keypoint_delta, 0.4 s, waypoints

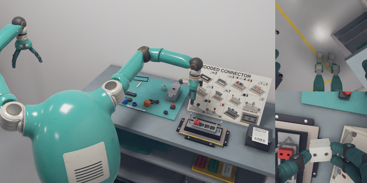R 344 891 1291, 7 100 4, 19 -6 98, 28, tips 0 -23 145, 12 22 146, -12 22 147. L -613 758 1429, 0 100 0, 89 0 46, 126, tips 0 75 145, 12 -74 147, -12 -74 147. Base. Camera 1031, 2 55 84, 100 -4 0

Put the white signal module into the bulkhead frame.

R543517402501499512507501480t500526489i500479492m500479492
